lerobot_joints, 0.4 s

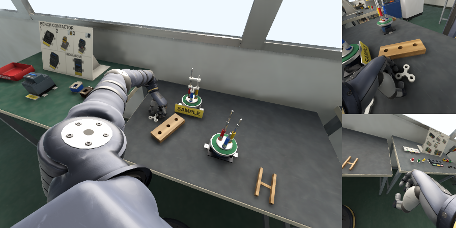R joints 26 132 -48 131 135 -19 -6, 360 -399 241, 0 26 -97, 100 0 0, 11, tips 17 28 106, 18 66 108, 6 43 74, -10 40 66, -21 39 59. L joints 65 60 -104 32 146 -93 -103, 397 533 -3, -40 -14 -91, -32 95 0, 20, tips 17 -23 106, 17 -71 108, 6 -44 74, -10 -40 66, -21 -39 60. Torso joints 675. Base. Head 50 47. Camera 102 61 606, 44 52 -73, 76 -65 0
{"right_j1.pos": 25.7, "right_j2.pos": 131.8, "right_j3.pos": -47.7, "right_j4.pos": 130.6, "right_j5.pos": 134.9, "right_j6.pos": -19.3, "right_j7.pos": -6.1, "right_grip.pos": 12, "right_thumb_x.pos": 16.7, "right_thumb_y.pos": 28.5, "right_thumb_z.pos": 105.8, "right_index_x.pos": 17.6, "right_index_y.pos": 65.7, "right_index_z.pos": 107.6, "right_middle_x.pos": 6.3, "right_middle_y.pos": 43.4, "right_middle_z.pos": 74.2, "right_ring_x.pos": -9.8, "right_ring_y.pos": 39.7, "right_ring_z.pos": 65.7, "right_little_x.pos": -21.3, "right_little_y.pos": 39.0, "right_little_z.pos": 59.2, "left_j1.pos": 64.6, "left_j2.pos": 59.8, "left_j3.pos": -104.0, "left_j4.pos": 32.5, "left_j5.pos": 145.7, "left_j6.pos": -93.2, "left_j7.pos": -102.9, "left_grip.pos": 20, "left_thumb_x.pos": 17.2, "left_thumb_y.pos": -22.9, "left_thumb_z.pos": 106.4, "left_index_x.pos": 16.9, "left_index_y.pos": -71.0, "left_index_z.pos": 107.9, "left_middle_x.pos": 6.2, "left_middle_y.pos": -43.8, "left_middle_z.pos": 74.2, "left_ring_x.pos": -9.8, "left_ring_y.pos": -40.4, "left_ring_z.pos": 65.8, "left_little_x.pos": -21.4, "left_little_y.pos": -38.8, "left_little_z.pos": 59.6, "t1.pos": 674.6, "forward.pos": 0.0, "left.pos": 0.0, "turn_left.pos": 0.0, "pan.pos": 49.6, "tilt.pos": 46.9}

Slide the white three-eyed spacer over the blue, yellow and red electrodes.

{"right_j1.pos": 25.6, "right_j2.pos": 131.8, "right_j3.pos": -47.5, "right_j4.pos": 130.6, "right_j5.pos": 134.9, "right_j6.pos": -19.3, "right_j7.pos": -6.0, "right_grip.pos": 11, "right_thumb_x.pos": 16.9, "right_thumb_y.pos": 28.6, "right_thumb_z.pos": 105.8, "right_index_x.pos": 17.5, "right_index_y.pos": 66.0, "right_index_z.pos": 107.5, "right_middle_x.pos": 6.3, "right_middle_y.pos": 43.4, "right_middle_z.pos": 74.3, "right_ring_x.pos": -9.8, "right_ring_y.pos": 39.8, "right_ring_z.pos": 65.1, "right_little_x.pos": -21.1, "right_little_y.pos": 38.9, "right_little_z.pos": 59.2, "left_j1.pos": 64.2, "left_j2.pos": 59.6, "left_j3.pos": -103.8, "left_j4.pos": 32.2, "left_j5.pos": 145.8, "left_j6.pos": -93.1, "left_j7.pos": -103.1, "left_grip.pos": 13, "left_thumb_x.pos": 17.3, "left_thumb_y.pos": -27.8, "left_thumb_z.pos": 106.2, "left_index_x.pos": 16.9, "left_index_y.pos": -65.9, "left_index_z.pos": 107.6, "left_middle_x.pos": 6.3, "left_middle_y.pos": -43.8, "left_middle_z.pos": 74.3, "left_ring_x.pos": -9.8, "left_ring_y.pos": -40.4, "left_ring_z.pos": 65.4, "left_little_x.pos": -21.2, "left_little_y.pos": -38.8, "left_little_z.pos": 59.6, "t1.pos": 674.4, "forward.pos": -0.1, "left.pos": 0.0, "turn_left.pos": 0.0, "pan.pos": 49.5, "tilt.pos": 46.9}
